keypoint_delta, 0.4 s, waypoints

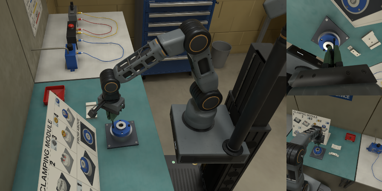R -97 765 692, 1 100 0, -88 1 47, 5. Base. Camera 903, 3 68 73, 100 -4 0

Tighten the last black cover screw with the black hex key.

R500499499496500521503500481 B500500500
